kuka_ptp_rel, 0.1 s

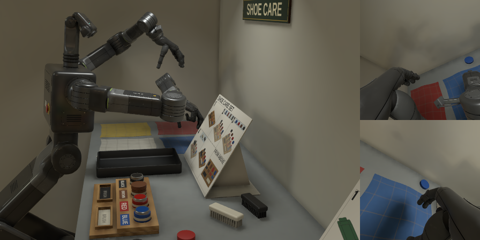R joints 88 29 -80 107 48 -105 97, 519 -110 95, 0 0 -100, 88 -47 0, 68, tips 15 5 124, 23 88 125, 6 88 125, -10 40 66, -21 39 59. L joints 122 18 -76 92 81 -101 72, 480 13 354, 0 0 -100, -100 0 0, 96, tips 15 12 123, 21 -106 124, 4 -106 125, -13 -107 122, -28 -104 102. Torso joints 234. Base. Camera -255 -1771 602, 39 89 -25, 92 -40 0

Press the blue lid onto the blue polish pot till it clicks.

R: PTP_REL {A1 -0.29, A2 -0.34, A3 0.15, A4 -2.54, A5 -0.69, A6 -0.19, A7 1.09}
R: GRIP(64.8)
